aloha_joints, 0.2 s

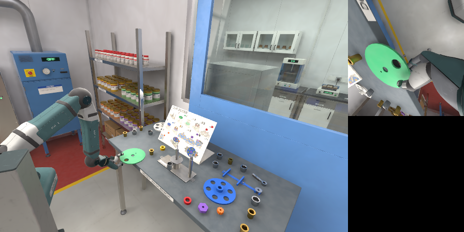R joints 50 57 129 -59 171, 383 -400 4, 71 -70 -1, -9 -8 -99, 25, tips 15 26 124, 21 65 125, 4 65 125. Torso joints 718. Base. Camera -588 -357 729, 84 -35 -40, -37 -93 5
[0.873, 0.996, 2.247, -1.024, 2.986, 0.26, 0.015, 0.026, 0.124, 0.021, 0.065, 0.125, 0.004, 0.065, 0.125, 0.718, 0.000, 0.000, 0.000]

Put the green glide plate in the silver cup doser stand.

[0.873, 0.996, 2.246, -1.022, 2.986, 0.17, 0.015, 0.030, 0.124, 0.021, 0.060, 0.125, 0.004, 0.060, 0.125, 0.718, 0.000, 0.000, 0.000]
